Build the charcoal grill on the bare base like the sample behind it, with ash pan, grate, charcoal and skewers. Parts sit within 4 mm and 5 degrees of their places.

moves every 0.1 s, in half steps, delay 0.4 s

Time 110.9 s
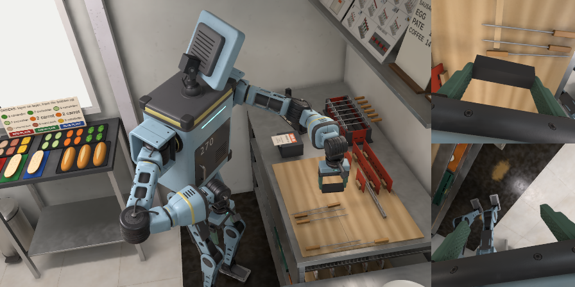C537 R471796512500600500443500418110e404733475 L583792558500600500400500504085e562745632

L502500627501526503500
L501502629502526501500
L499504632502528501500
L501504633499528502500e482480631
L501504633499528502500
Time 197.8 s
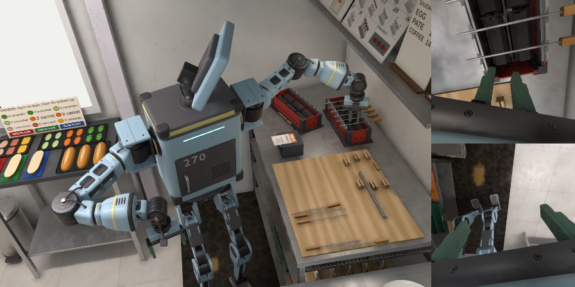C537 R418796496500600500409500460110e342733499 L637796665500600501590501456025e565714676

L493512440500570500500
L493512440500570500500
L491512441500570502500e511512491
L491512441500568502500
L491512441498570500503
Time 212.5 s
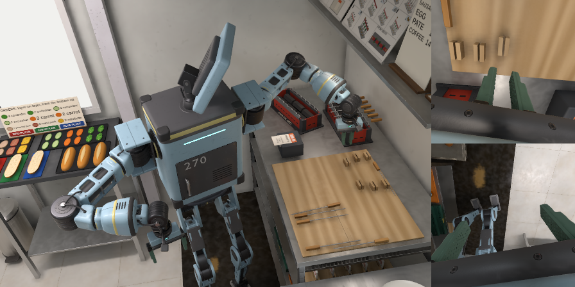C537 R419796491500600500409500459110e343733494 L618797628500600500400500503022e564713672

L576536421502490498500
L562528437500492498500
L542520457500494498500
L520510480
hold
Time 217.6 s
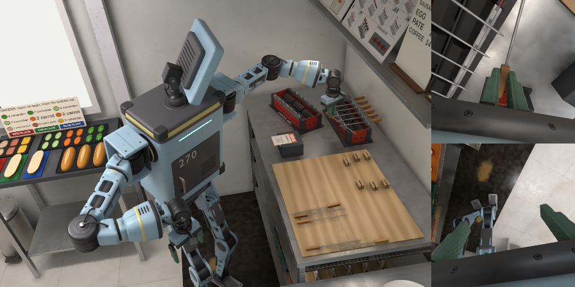C537 R439796493500600500430500428110e367733467 L608795689500600500412500453012e533723700

hold
hold
hold
hold
hold
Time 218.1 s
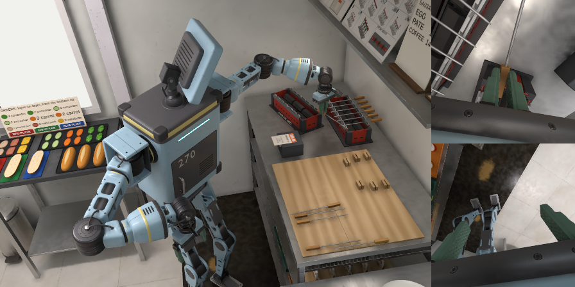C537 R441796493500600500432500426110e369733466 L605795693500600500413500450012e530723702

L488486513500488500500
L470474528500476500500
L451478550498460499500
L436492566498446499500
L426504577498438499500
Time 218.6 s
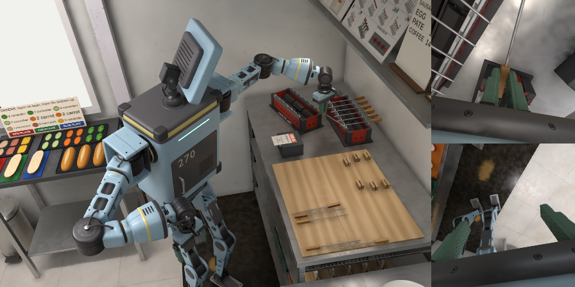C537 R441796493500600500432500426110e369733466 L604794694500600500415500448012e528723703

L423510579500436500500e425488538
L423514581501434498500
L420516582499432497500
L419514584498432499500
L420514582500432500500
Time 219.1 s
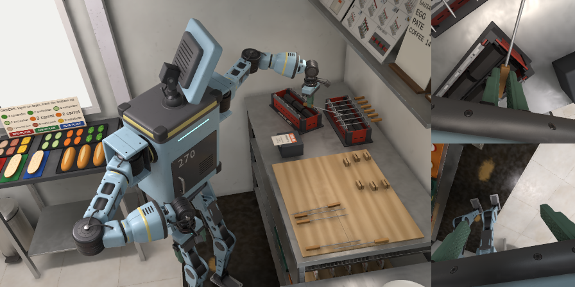C537 R440796493500600500432500426110e369733466 L587792712501600499450500414012e511718714

L423516581500434500500
L426514575501440498500e444500512
L442510559501452498500e455504509
L460508540500466500500
L481504519502484501500
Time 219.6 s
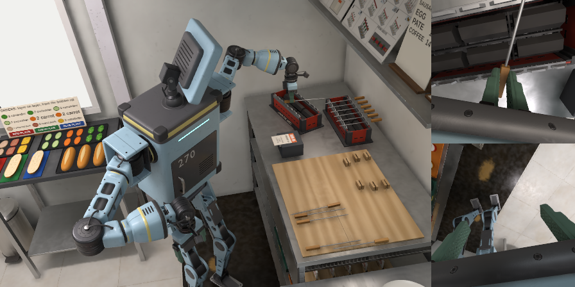C537 R440796493500600500432500426110e369733466 L566797734502600499510499401012e494715720

L496500507502496501500
hold
L500500500500500500500
L497500501
L485500514
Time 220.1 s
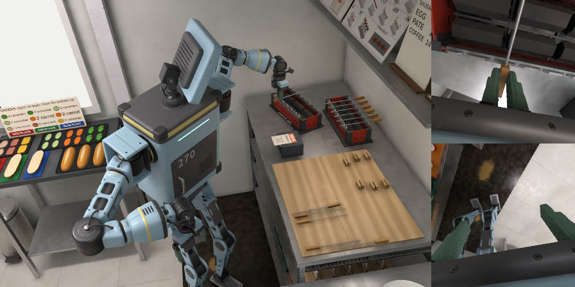C537 R440796493500600500432500426110e369733466 L557799743502600500536500407012e487716721

L470500528501498498500
L452500546
L444502554499498497500
L455516545
L473532525
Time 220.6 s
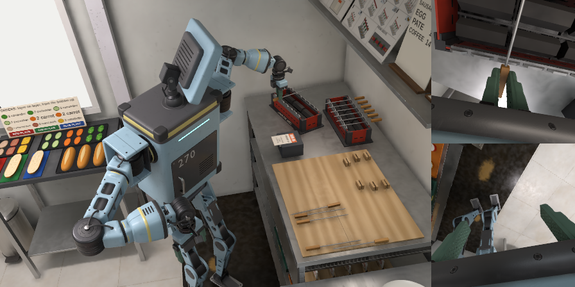C537 R441796493500600500432500426110e369733466 L554799746503600501537500407012e484716721

L491534510
L499524504
hold
hold
L500502500
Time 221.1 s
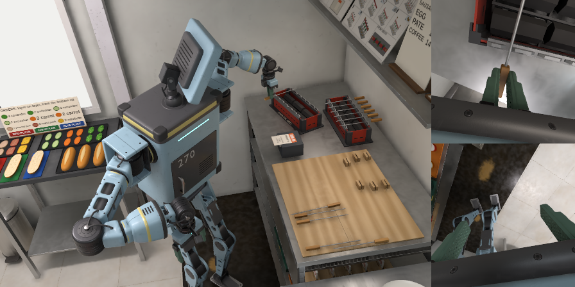C537 R440796493500600500432500426110e369733466 L544803755504600500538498407012e479718722

hold
L500502500500500500511
hold
hold
hold
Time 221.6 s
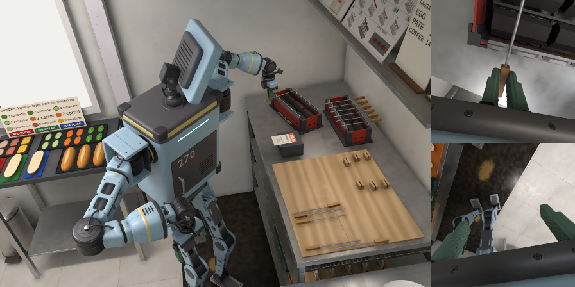C537 R440796493500600500432500426110e369733466 L544805756504600500538499407012e479720722

hold
hold
hold
L501470498
L502442492
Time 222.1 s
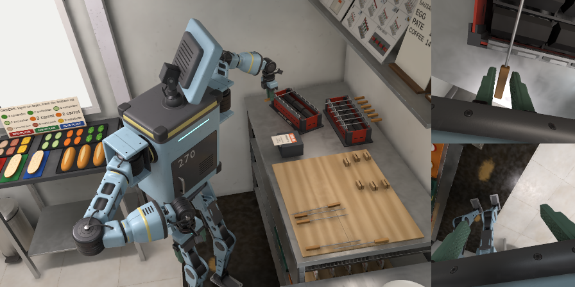C537 R440796493500600500432500426110e369733466 L544805756504600500538499407023e479720722

L506424475
L515422452
L527444420499502502500
L533476393499504502500
L539500376500506500500
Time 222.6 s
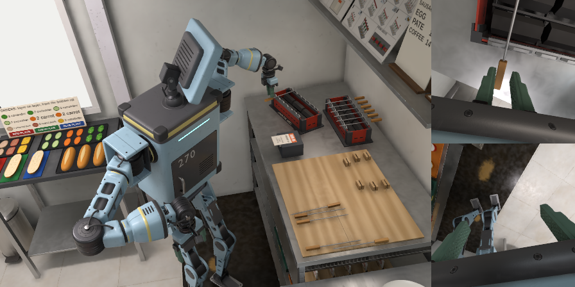C537 R440796493500600500432500426110e369733466 L545795753504600500537499407023e477714721

L540510372500506500500
L540514372498506499500e539498497
L540516372497506501500e547504498
L539516374500506500500e558506495
L538516371500504500503e566508491
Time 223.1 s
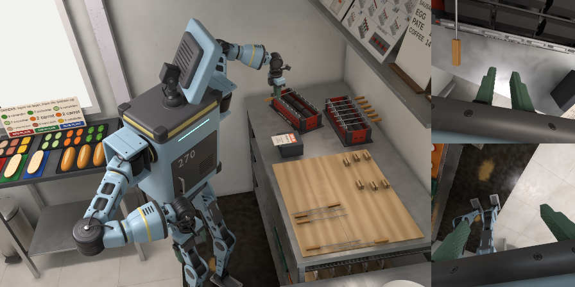C537 R440796493500600500432500426110e369733466 L553788725503600501534500406023e480705720

L536516371498504499500e573514487
L532516370497506501500e578518485
L528514368499506502500e582524479
L524514369500506500500e584530474
L518516367500506500500e586534466
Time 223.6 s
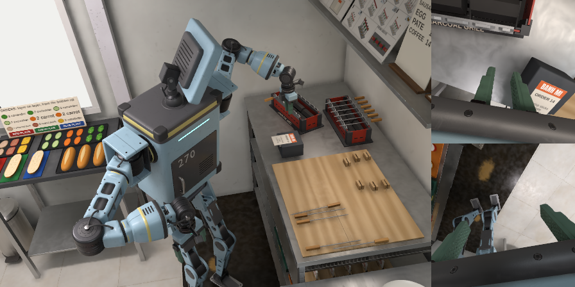C537 R440796493500600500432500426110e369733466 L563793691503600501529500404026e496707718

L516514369e586538460
L512518368499504502500
L510514367500506500500
L506516368500506500500
L502516366498506499500
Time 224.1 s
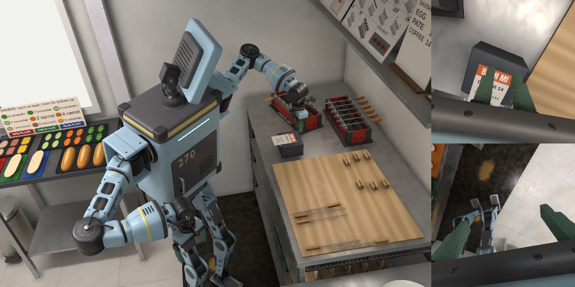C537 R441796493500600500432500426110e369733466 L568796659502600500525500403026e514713712

L497516367498506499500
L495514367500506500503
L493514368500504500500e564544396
L492514365500504500500e555538389
L487514368500506500500e546536386
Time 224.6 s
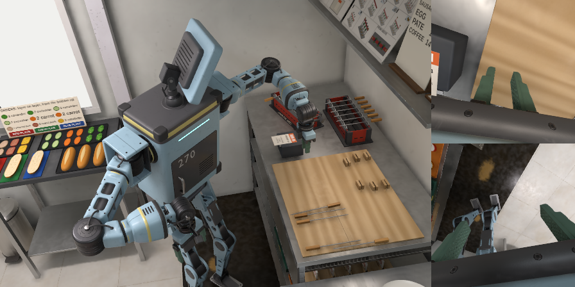C537 R441796493500600500432500426110e369733465 L569800623502600500520500402026e537725695

L485516367500506500500e535534381
L482518369499506502500
L482512369498506499500
L480516368498506499500
L480514368498506499500
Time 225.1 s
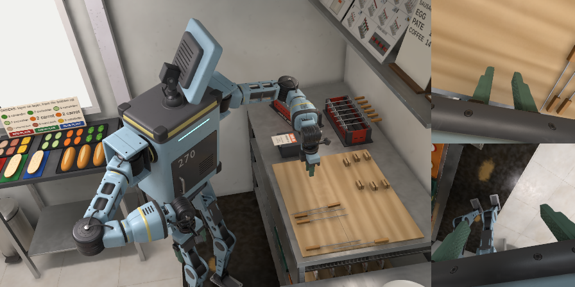C537 R441796493500600500432500426110e369733466 L567804588501600501515500401029e553737667

L479514372e487512372
L481512379500504500500
L485510405500504500500
L489506436
L497504470498502499500
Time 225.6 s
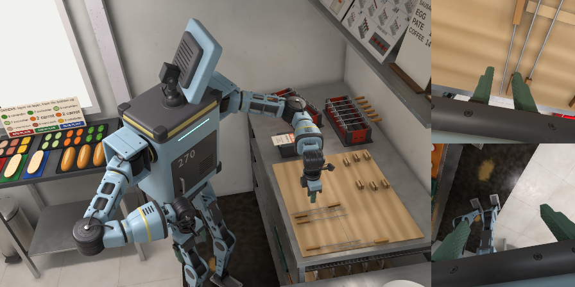C537 R441796493500600500432500426110e369733466 L561808553500600500510500401029e556745633

hold
hold
hold
L488512511
L479526521500498500500
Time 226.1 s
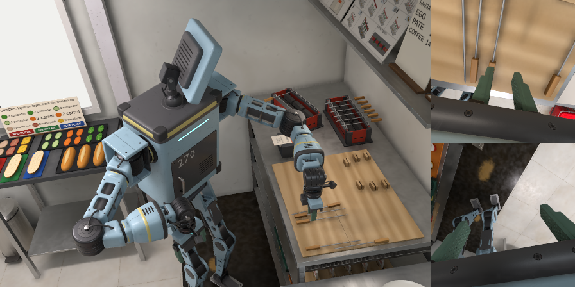C537 R440796493500600500432500426110e369733466 L558810534500600500508500400029e551747611

L476544524
L481556519
L488552511
L494538505
L498520499
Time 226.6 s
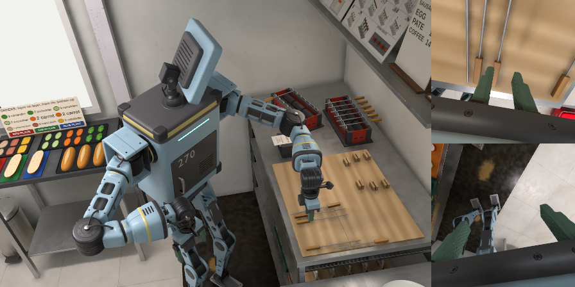C537 R440796493500600500432500426110e369733466 L556813537500600500509500400029e552748613

L500508500
hold
L502500501500500500471
hold
hold
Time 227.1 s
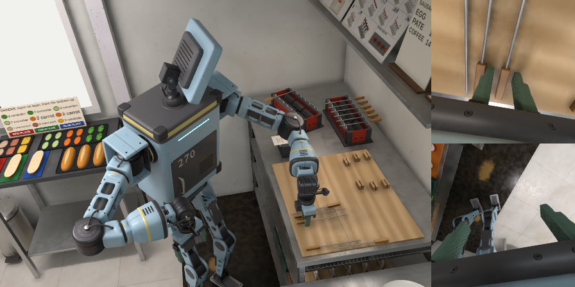C537 R440796493500600500432500426110e369733466 L553823539500600500509500400029e550754615

hold
hold
hold
L499472502e510482503
L501442504e516468509
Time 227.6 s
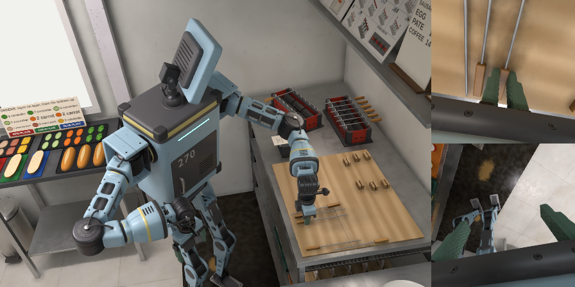C537 R440796493500600500432500426110e369733466 L554824539500600500509500400012e550754615

L505420518e520462523
L508416536500498500500e523462541
L515422561500496500500e524462564
L517438587502496501500
L522456605501496503500
L526474619499494502500
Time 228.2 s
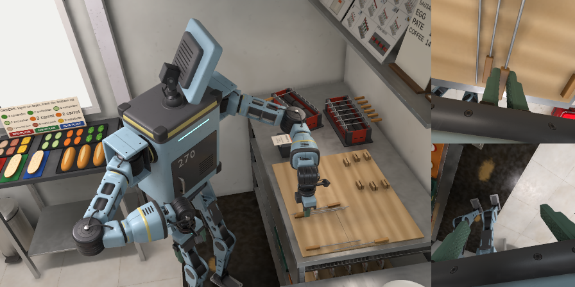C537 R440796493500600500432500426110e369733466 L554808543500600499509499400012e554746620

L528488626500494500500
L527494628502494501500
L529496630502494501500
L527496630500494500500
L524496631500494500500
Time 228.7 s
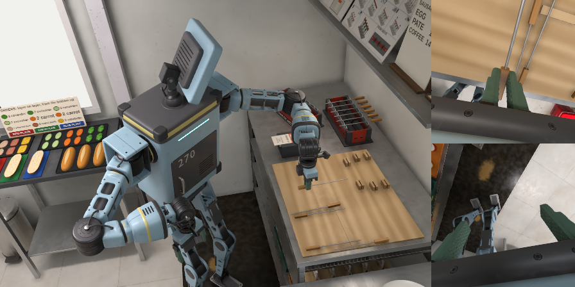C537 R441796493500600500432500426110e369733466 L561798571500600499514499401012e557740649

L522496632
L517496633500496500500
L513496634500494500500
L507496632502494501500
L505496633502494501500
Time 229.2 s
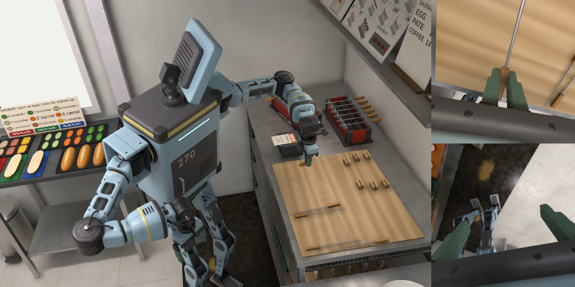C537 R441796493500600500432500426110e369733466 L567797603500600499518499402012e550734675

L501496632500494500500e419456571
L496496635500494500500e415460564
L490496633500494500500e417462552
L486498634501494503500e417462543
L482496631500494500500e417464537
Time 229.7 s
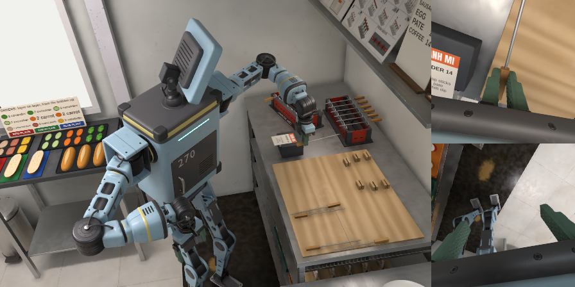C537 R441796493500600500432500426110e369733466 L570796642500600500524500403012e528719704

L478494631500494500500e419468531
L474494632502494501500e423474524
L470496629502494501500e430480518
L468496628500494500500e433484515
L468496628500494500500e438492512
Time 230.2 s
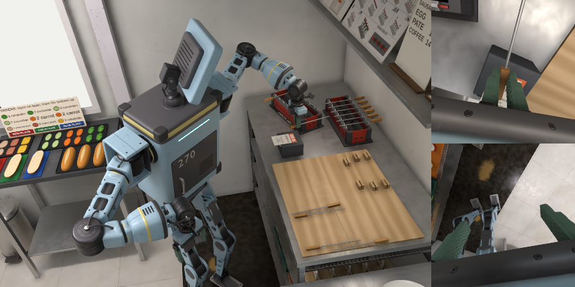C537 R441796493500600500432500426110e369733465 L567795674500600499528499404012e510711714

L466498630500494500500
L466500628500494500500
L467502626
L470508616502496501500
L478518585502496501500
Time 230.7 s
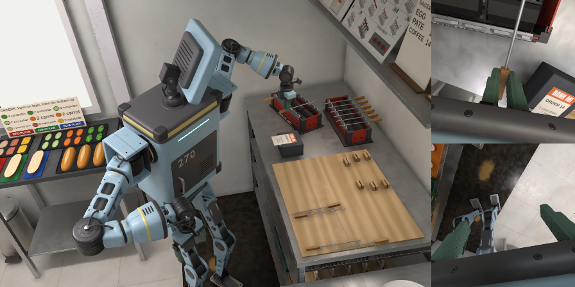C537 R440796493500600500432500426110e369733465 L558794712500600499534499406012e488707719

L486524552
L495518524
hold
hold
hold
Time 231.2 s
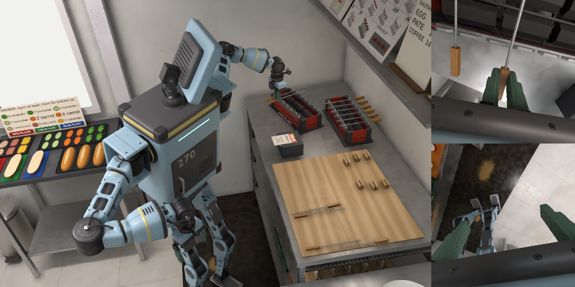C537 R440796493500600500432500426110e369733465 L551798738500600499538499407012e484710720

hold
hold
L492492519
L485488535
L484510533
L491538516
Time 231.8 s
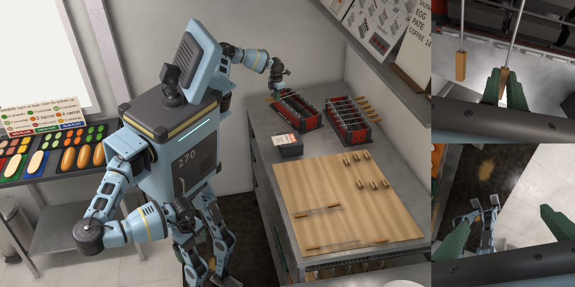C537 R440796493500600500432500426110e369733465 L551799739500600499538499407012e484711720

L498542506
L501530503
L500514500
L498504499
hold
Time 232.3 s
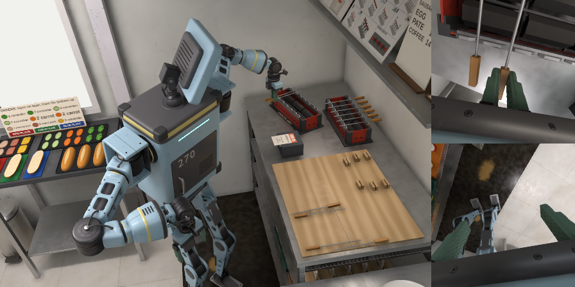C537 R440796493500600500432500426110e369733465 L549803745500600499538499407012e484714721

hold
L502500501500500500511
hold
L500500500
hold
